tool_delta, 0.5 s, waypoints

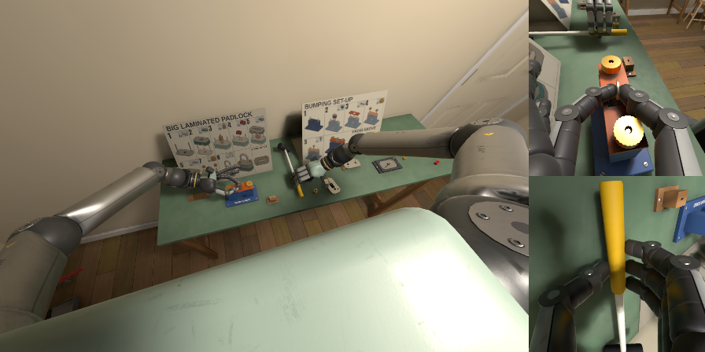R 156 716 407, -66 75 -11, -72 -66 -20, 12, tips 0 -15 144, 23 15 146, 0 15 146, -23 14 146. L -116 647 347, 94 34 4, 2 4 -100, 0, tips 0 9 145, 23 -82 143, 0 -6 147, -23 -82 143. Base. Head -16 58. Camera 1601, 0 85 52, 100 0 0

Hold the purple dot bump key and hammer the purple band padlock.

R498502477456505509488t500522489i500489496m500489495r500487495 L500500500t500492497i500500500m500506497r500500500 B500500500 E501500
